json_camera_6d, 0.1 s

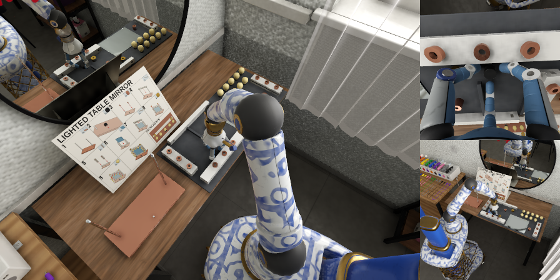R 16 42 991, -1 52 85, -94 30 -19, 40, tips 0 -28 147, 24 14 147, -24 14 147. Base. Camera 905, 0 -51 -86
{"arm": {"position": [0.016, 0.042, 0.991], "rotation": [0.355, 0.799, -0.485, -0.935, 0.299, -0.191], "gripper": 0.040, "thumb": [0.000, -0.028, 0.147], "index": [0.024, 0.014, 0.147], "middle": [-0.024, 0.014, 0.147]}, "base": [0.000, 0.000, 0.000]}

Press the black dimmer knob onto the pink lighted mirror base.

{"arm": {"position": [0.016, 0.042, 0.991], "rotation": [0.354, 0.800, -0.484, -0.935, 0.299, -0.191], "gripper": 0.031, "thumb": [0.000, -0.021, 0.147], "index": [0.018, 0.010, 0.147], "middle": [-0.018, 0.010, 0.147]}, "base": [0.000, 0.000, 0.000]}
